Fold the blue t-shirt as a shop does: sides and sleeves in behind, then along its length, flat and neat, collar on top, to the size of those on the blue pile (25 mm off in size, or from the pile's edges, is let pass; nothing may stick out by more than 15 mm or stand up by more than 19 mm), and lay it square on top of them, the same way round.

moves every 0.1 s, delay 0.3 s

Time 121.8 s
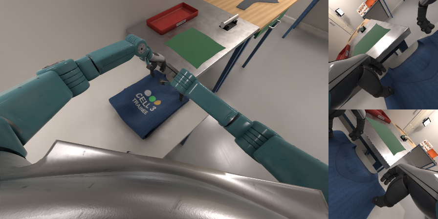C562 R525635341496600494555507583050t515515625i521579625m504580626e565591271 L491635379495600496426493434049t515485625i521421625m504421625e431570312

R500511500e500500500 L500512500
R500509500 L500508500
R501506500 L500506500
R500505500
L499505499
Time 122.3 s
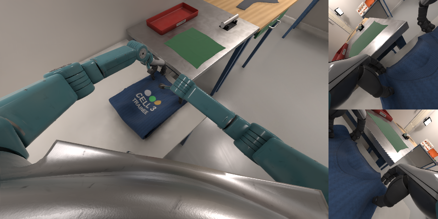C562 R525641341496600494555507583050t515514625i521579625m504580626e565592271 L491640379495600496426493434050t515486625i521421625m504421625e434572311

hold
hold
R501504500499500500500t500505500i500497500m500497500 L499504500499500501500t501495500i500503500m500503500
Rt500507500i500495500m500495500 Lt501493500i500505500m500505500
R501504500499500501500m500495500 L500504500499500501500
R501503500498500501500i500495500m500495500 L500504500499500501500i500505500m500505500
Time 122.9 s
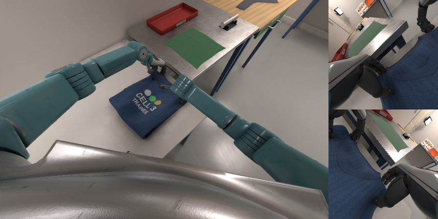C562 R525641341495600493555508583050t515514625i521579625m504579626e565592271 L491641379494600495426492434049t514485624i521421625m504421625e435572311

Rt501500500i500495500m500495500 L500504500499500501500t501500500i500505500m500505500
R501504501499500500500i500495500m500495500 L500504500499500501500i500505500m500505500
R501504500498500501500i500495500m500494500 L500504500498500501500i500505500m500505500
Ri500495500m500494500 L500504500498500501500i500505500m500505500
R500504499498500501500i500495500m500494500 L500504500499500501500i500505500m500505500
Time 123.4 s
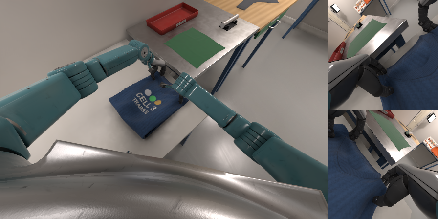C562 R525641341494599491554511583042t515515625i521571625m504571626e565591271 L491641379491599493426489434040t515484625i521429625m504429625e437571312

Ri500495500m500494500 L499503500499500502500i500505500m500505500
R500504499498500501500i500495500m500494500 Li500506500m500505500
R500504500497500501500i500495500m500494500 L500503500499500501500i500506500m500505500
R500504499497500501500i500495500m500494500 L500503500498500501500i500506500m500505500
Ri500495500m500494500 L500503500498500502500i500506500m500505500
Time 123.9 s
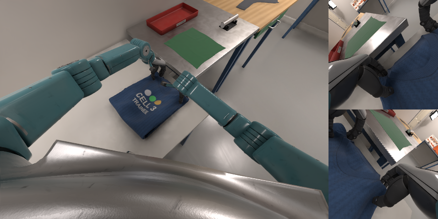C562 R525641341491599489554514583034t515514625i521565625m504562626e565591271 L491641379489599490426485434033t515485625i521436626m504436625e439570313

R500503499498500501500i500495500m500494500 Li500506500m500506500
R500503499497500501500i500495500m500493499 L499503499499500501500i500507500m500506500
Ri500495500m500493499 L499503499499500501500i500507500m500506500
Ri500495500m500493499 Li500507499m500506500
Ri500495500 Li500507498m500506499
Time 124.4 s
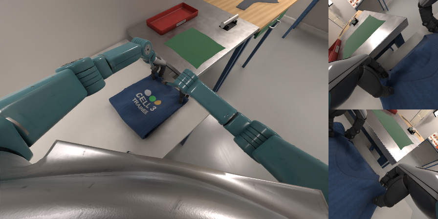C562 R525641341490598486554518582027t515514625i521558625m504554626e565591272 L491641379487598488427482434027t515485625i521444626m504443626e442569313

Ri500495500 Lt500494500i500504499
Ri500494499 Lt501480497i498511496m501505497
Rt500513499i499495498m500497499 L499502500t503465491i497519491m501509495
R500502500t501528494i498487494m501493496 Lt505457485i496524486m501513493
Rt503540488i497480490m501489494 Lt504461485
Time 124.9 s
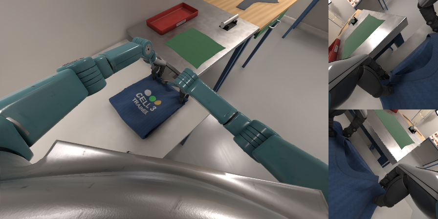C562 R525641341489598484554519582020t516514625i522551626m504547625e564590272 L492641379486598487427481435018t514484625i522452625m504451625e443568313

Rt504540485i498479488m501489493 Li497520488m501510495
Ri498479488 Lt504462485m501511494
Rt503539485i497479487 Lt504462485
Lt504461485
Rt503540484
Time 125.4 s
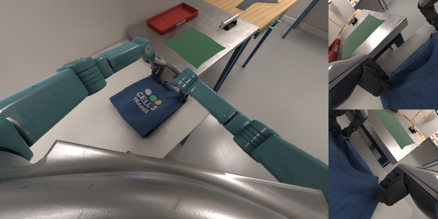C562 R525641341489598484554519582005t516524624i520545624m505543624e564590272 L491641379486598487427481435004t515475624i521456623m504455624e443568313

R501501500 L499501500t504461484
R501498500 L499498500t504461484
R501493500501500499500 L499494500501500499500
R501489499 L498489500
R500485499502500499500 L498484499501500499500t504461484
R499482499502500499500 L499481499502500498500
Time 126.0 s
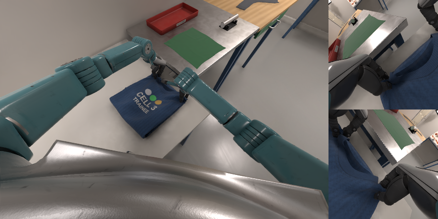C562 R525640341489598484554519582005t516525624i521545624m505544624e565590272 L491640378486598488427481435003t515474624i521455624m504455624e441568313

R499479499502500498500 L498480499
R498478499 L498479499501500498500e484492503
R498478498501500499500 L499477499501500498500
R498477498502500499500 L498477498501500498500
R499477499502500499500e503493506 L498477499502500498500
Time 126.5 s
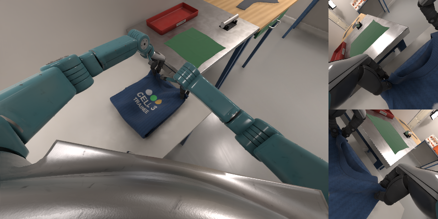C562 R524630340492599488554515583005t516525624i521546624m505544624e566589273 L491630378489599490426485434003t515473624i521455624m504455625e432566314

R499478499502500499500 L499478499
R499481499501500498500 L499480499501500499500
R499482499501500498500 L499482499501500498500
R498484499 L499484499
R499487499501500500500 L499487499501500499500
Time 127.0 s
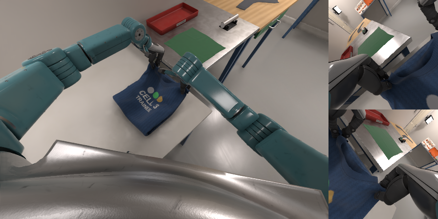C562 R524618340494599491555511583005t516525624i521546624m505544624e566586276 L490618377491599493426489434003t515473624i521455624m504455625e425562314

R500492499 L499491500
R500495500 L500495500
hold
hold
hold
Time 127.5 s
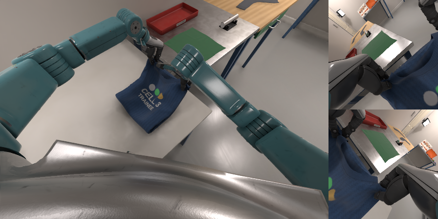C562 R523612339495600493555509583005t516525624i521546624m505544624e566585278 L490612377493600494426491434003t515473624i521454624m504455625e423561315

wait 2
R500499499 L499499500
R499498499500499500500 L499498499
R498496499 L498496499
R497494499 L496494498
R496492499501499499500t503539484 L495492497500499500500
R496491498 L494491497
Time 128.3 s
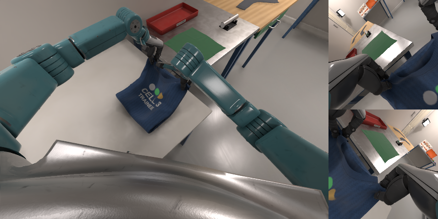C562 R523612339495600492554509583005t516525624i521546624m505544624e565585278 L489612377493600494426491434003t515473624i521454624m504455625e422560315

R495489497 L494489497501499499500
R494488498500499500500 L493488496
R493486498501498500500 L492487495500498500500
R492485497i496477487e501489509 L491485495500498500500
R492483496501498500500e512474519 L490483495
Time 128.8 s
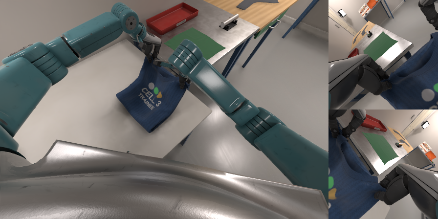C562 R521607338496600493553508584004t516526624i521546624m505544624e564583279 L486607375494600495427492432003t515473624i521454624m504454625e417559314

R493482497e515467522 L489482495500499499500
R492482497500499500500t503539484e511467520 L490482494500498499500
R491481496500498500500e506469517 L489481493500498500500
R491480495500498500500e503470515 L488480493501498500500
R491479495500498500500e501471513 L488480493501498499500
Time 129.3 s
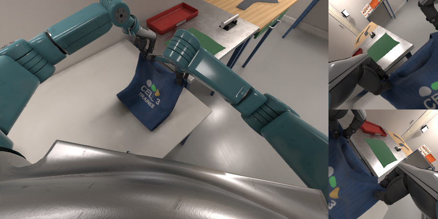C562 R517598337496600495551506586004t516526624i521546624m505544624e568571288 L481598373495600495429493430003t515473624i521454624m504454625e410556312

R490479496500498500500e499472511 L487479493500498499500
R489478496500498500500e497473510 L487478493500498500500
R489478495500498500500e496474509 L487478493500498500500
R490478495501498500500e495475507 L487479493501498499500
R490478496501497499500e494475506 L487478493501498499500
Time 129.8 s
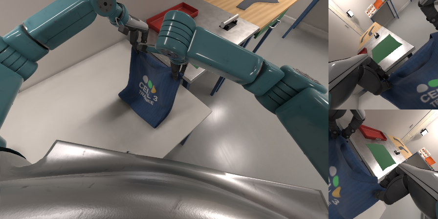C562 R511588335497600496548505588004t517526624i521546624m505544624e568556294 L475587369496600496431495428003t515473624i521454624m504454625e403552310

R489478495e494476505 L487478492500498500500
R489478495500498500500e492475505 L487479493500498500500
R490478496501498500500e494478503 L487478494500498499500
R490479496501498500500e494478502 L488479493500498499500
R490479496500498500500e493476502 L488479492501498500500
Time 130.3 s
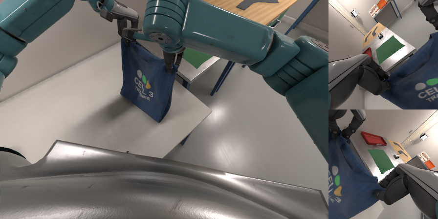C562 R506577332498600497545504589004t517526624i521546624m505544624e566545297 L469577366497600497434496425003t515473624i521454624m504454625e398548308

R490480496500498500500e494474501 L488480493501498500500
R490480496501498500500e494474500 L489481494500498500500
R491481496501498500500e493475499 L489481494500498499500
R492482496500498500500e494475498 L489482494
R492483496500498500500e494475497 L490483494500499500500
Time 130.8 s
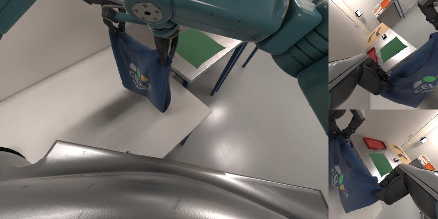C562 R500565330499600498541502591004t517526624i521546624m505544624e561529298 L461565362498600499437498422003t515473624i521454624m504454625e392542304

R493484497501498500500e495475496 L491484495500498500500
R494485497e496479496 L492485495
R494487497500499500500e495482497 L492487496501499500500
R494489497500499500500e496485496 L493489497501499500500
R495490498500499500500e495485496 L494490497
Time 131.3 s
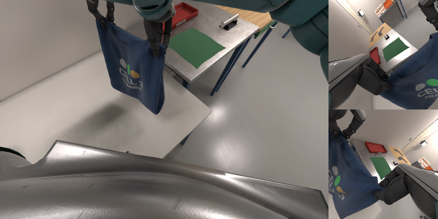C562 R496556328499600499538501592004t517526624i521546624m505544624e559517297 L456556359499600499439499421003t515473624i521454624m504454625e389539302

R496491499500499500500e497487496 L495492497500499500500
R497493499e499491497 L496493498
R498495499501499500500e499491497 L497496498
R499497499e500491497 L498497499
hold
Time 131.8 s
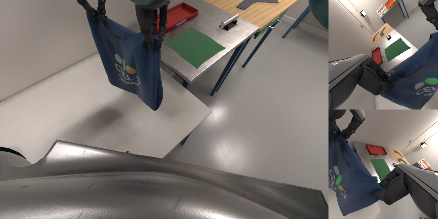C562 R493551327500600499537501593004t517526624i521546624m505544624e557510295 L453551357500600500441500420003t514473624i521454624m504454625e387537301

hold
hold
hold
hold
hold
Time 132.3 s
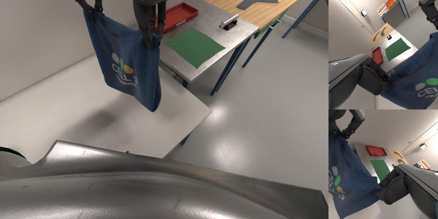C562 R493550327500600500536500593004t517526624i521546624m505544624e557508294 L452550357500600500441500419003t514473624i521454624m504454625e387537301

B500500503
B499500508
B498501516
B496503524
B495503531
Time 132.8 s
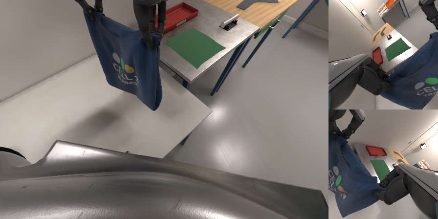C562 R493550327500600500536500593004t517526624i521546624m505544624e556508294 L452550357499600500441500420003t514473624i521454624m504454625e387537301

B494504537
R500499500 B493504544
B492505550
B492505556
B491506562
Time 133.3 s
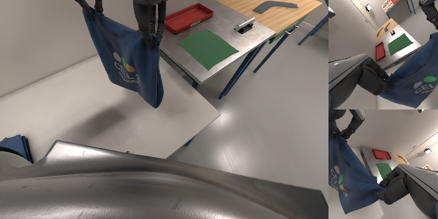C562 R493550327500600500536500593004t518526624i521547624m505544624e556508294 L452550357500600500441500419003t514472624i521454624m503454625e387537301

B490506567
Rt501539483 B489506571
B488506574
B488507577
B487507579
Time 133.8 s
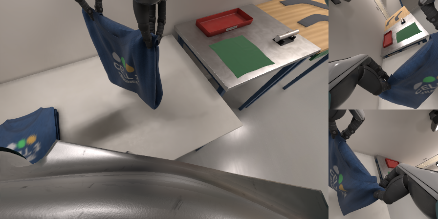C562 R493550327500600500536500593004t519526624i521547625m505543624e554508295 L452550357500600500441500420003t513472624i521455624m503453625e384537297

B487508581
B487508582
B487507583
B487507582
B488507581
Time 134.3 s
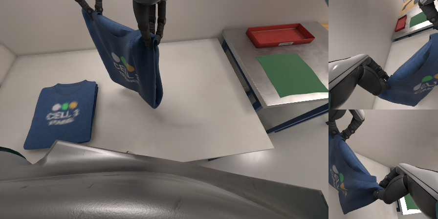C562 R493550327500600500536500593003t521527624i521547625m505542623e556508294 L452550357500600500441500420003t512472624i521455624m503453625e387537300

B488507579
B488507577
B488507574
B489506570
B490506565
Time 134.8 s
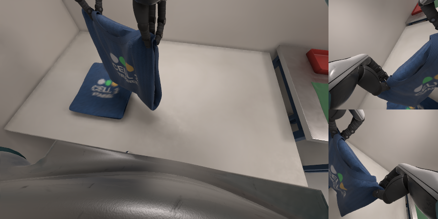C562 R493550327500600500536500593002t523527624i521547625m505542623e554508295 L452550357500600500441500420003t510472624i521456623m503453626e384537297

B491505560
B492505555
B492505549
B493504542
Rm500494496 B495503536
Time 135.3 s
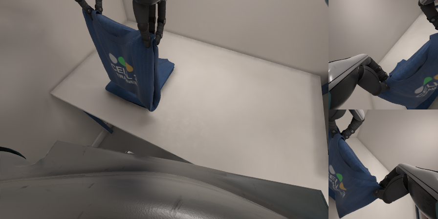C562 R493550327500600500536500593001t524528624i521547625m505541622e555508295 L452550357500600500441500420003t509472623i521456623m503452626e385537298

B496503529
B497502522
B498501514
B499501507
hold
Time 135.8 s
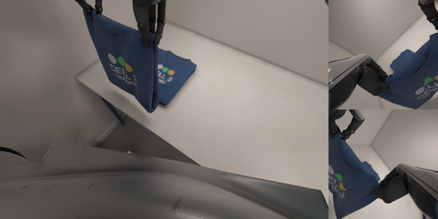C562 R493550327500600500536500593001t524528624i521547625m505541622e556508294 L452550357500600500441500420002t509472623i521457623m503452626e387537301

hold
hold
hold
hold
hold
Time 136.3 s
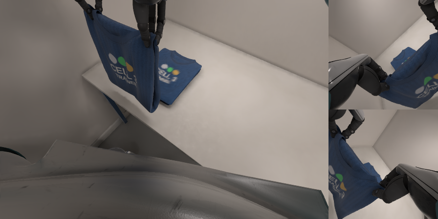C562 R493550327500600500536500593001t524528624i521547625m505541622e556508294 L452550357500600500441500420002t508472623i521457623m503452626e387537301

hold
hold
hold
hold
hold
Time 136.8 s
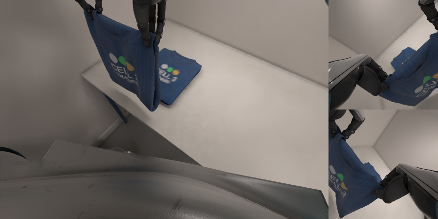C562 R493550327500600500536500593001t524528624i521547625m505541622e556508294 L452550357499600500441500420002t508472623i521457623m503452626e387537301

hold
hold
hold
hold
hold
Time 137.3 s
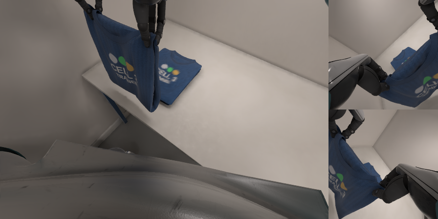C562 R493550327500600500536500593001t524528624i521547625m505541622e556508294 L452550357500600500441500420002t508472623i521457623m503452626e387537301

R502501502 L502500502
R504501504e503494498 L504501504
R506502506e503491497 L506501506
R506501506e506495498 L506502507
R507502506e505502501 L507502507
R507503507500501500500e504505502 L507503508
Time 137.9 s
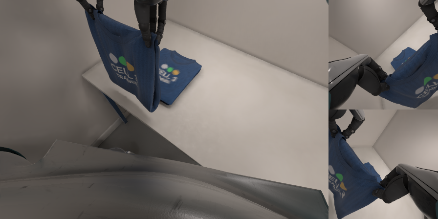C562 R494550328500600500536500593001t524528624i521547625m505541622e557507294 L453550358500600500441500420002t508472623i521457623m503452626e388537301

R507504507e506506502 L508504508
R508505507 L508506508500501500500
R508506507 L508506508
R507507506500501500500 L508506508
R507508506 L508507507501501499500
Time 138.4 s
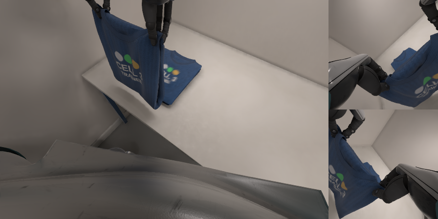C562 R498552332500600500537500593001t524528624i521547625m505541622e561508294 L457552362499600500441500420002t508472623i521457623m503452626e392537305

R507509506 L507510507
R506511506 L506512507
R506513506 L506513507
R506514506500501500500 L506513507
R506513507 L506513507
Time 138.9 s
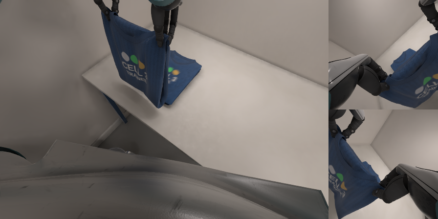C562 R501556335500600500538500592001t524528624i521547625m505541622e564511295 L461556366500600500439500421002t508472623i521457623m503452626e395540307

R506512508500500500500 L506513508
R507512509 L507512509
R508512509 L508512509
R508512509 L507512509
R507512510 L507512510
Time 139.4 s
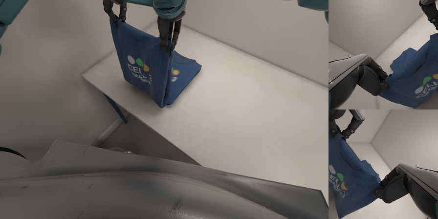C562 R505563339500600500539500592001t524528624i521547625m505541622e566515296 L465563370500600500439500421002t508472623i521457623m503452626e398543309

R507512510 L507512510
R508511510 L507511510
R508511510 L508511510
R507511509 L507511510500500500500
R507511509 L507511509
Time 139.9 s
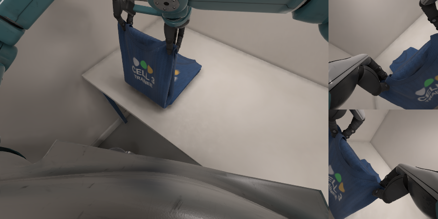C562 R508569344500600500539500592001t524528624i521547625m505541622e568518296 L468569374500600500439500421002t508472623i521457623m503452626e402545311

R507511509e503503500 L506511509
R507511509 L507511509
R507510509 L506510509
R507510509 L507510508
R506510508 L506510508
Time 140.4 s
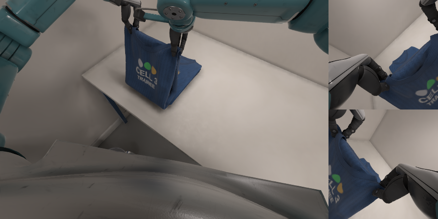C562 R513576349500600500539500592001t524528624i521547625m505541622e570522297 L473576380500600500439500421002t508472623i521457623m503452626e408548313

R506510507 L506509508
R506508507 L505508508
R506508507 L505508507
R505508506 L505508506
R504507506 L504507506
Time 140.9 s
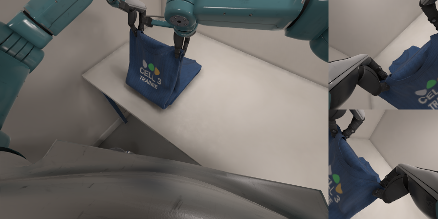C562 R516581354500600500539500592001t524528624i521547625m505541622e572525297 L476581385500600500439500421002t508472623i521457623m503452626e413549315

R504506506 L504506506
R504506505 L504506505
R504505504 L504505504
R503504504 L503504504
hold
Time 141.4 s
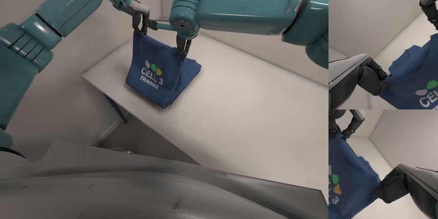C562 R519585357500600500539500592001t524528624i521547625m505541622e572528297 L479585388500600500439500421002t508472623i521457623m503452626e417551316

L500501501
R500500500
hold
hold
hold
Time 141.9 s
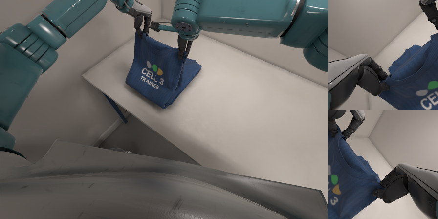C562 R519586358500600500539500592001t524528624i521547625m505541622e573529297 L480587389500600500439500421002t508472623i521457623m503452626e418551317

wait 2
R500500499 L499499499
R498500498 L498499498 B502500499
R496500496 L496500496 B504500497
R495500495500499500500 L494501494500499500500 B506499496
R494500494 L492501492 B508499495
R492500492500498500500 L490499490500499500500 B509499494
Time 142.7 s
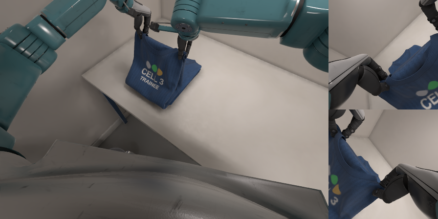C562 R519587357500600500539500592001t524528624i521547625m505541622e572529297 L479586388500600500439500421002t508472623i521457623m503452626e417551316

R490500490 L489499489500498500500 B510499493
R489500489499498500500e495497501 L487500487 B512499492
R488500488499498500500e495496501 L487501485499498500500e481498492 B513499492
R488500487500498500500 L486500485499498500500 B514499491
R488500486500498500500 L485499484500498500500 B515499490
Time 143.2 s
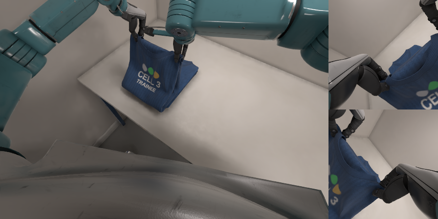C562 R515587353500600500537500593001t524528624i521547625m505541622e571529297 L474586383500600501441501419002t508472623i521457623m503452626e410552313

R487500485500498500500 L484500482500498500500 B516499490
R486500485500498500500 L484501482499498500500 B516499490
R486500485500498500500 L484500482499498500500 B516499489
R487500485499498500500 L485499482500498500500 B515498489
R488500485499498500500 L485500482500498500500 B515498490
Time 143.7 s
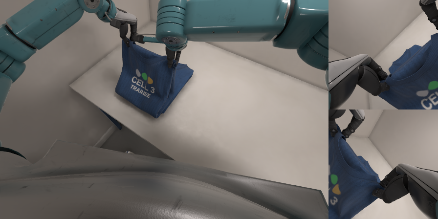C562 R507586345500600500533500594001t524528624i521547625m505541622e568528298 L465586374500600500444500417002t508472623i521457623m503452626e398552307

R487500485500497500500 L486500482500498500500 B515499491
R488500486e494495500 L486500483499498500500 B514499491
R489500487500498500500e494495500 L487500485 B513499491
R491499488e495498500 L489500485500499500500 B512499492
R492500489500499500500 L491500487500498500500 B511499493
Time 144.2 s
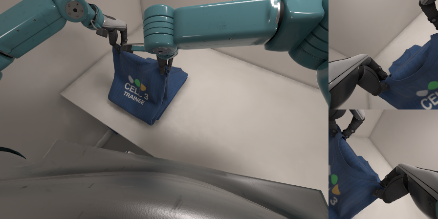C562 R500587337500600500529500596001t524528624i521547625m505541622e564527298 L457586364500600500447500415002t508472623i521457623m503452626e388551299

R492500491500498500500 L491500489 B510499494
R494500493 L493500491 B508500495
R496499494 L495500493 B506500496
R496499495 L496499495500499500500 B504500497
hold
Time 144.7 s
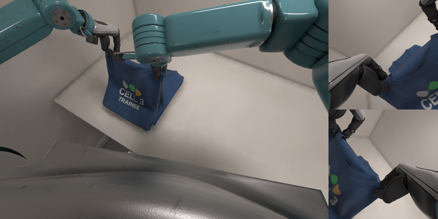C562 R496587333500600500526500596001t524528624i521547625m505541622e561527298 L453587358500600500449500414002t508472623i521457623m503452626e383550294

R500500499
L500500499
hold
hold
hold
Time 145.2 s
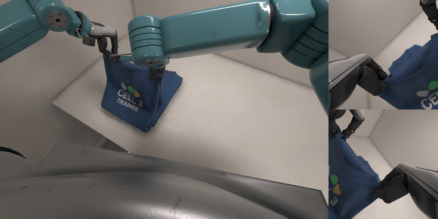C562 R495586331500600500526500596001t524528624i521547625m505541622e561527298 L451586357500600500450500413002t508472623i521457623m503452626e381549292

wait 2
R501502502 L501502502
R502504504e504508500 L502504504
R503505505e503514501 L503505505
R504506506e503512501 L503505506
R504507507e504508500 L504506507
R504506507 L504506508500500500500
